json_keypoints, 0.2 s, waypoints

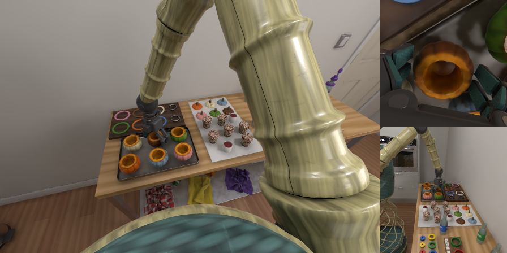R 644 9 37, 0 1 -100, -73 -68 0, 102. Base. Head -16 45. Camera 128 -23 619, 67 -20 -71, -28 -96 0
{"arm": {"points": [644.8, 8.3, 157.2, 689.2, 50.9, 37.5, 599.7, -32.0, 36.9]}, "base": [0.0, 0.0, 0.000], "head": [-0.285, 0.791]}

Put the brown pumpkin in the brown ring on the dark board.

{"arm": {"points": [644.9, 8.9, 158.1, 681.7, 44.5, 38.2, 607.2, -24.9, 38.0]}, "base": [0.2, 0.0, -0.001], "head": [-0.282, 0.791]}
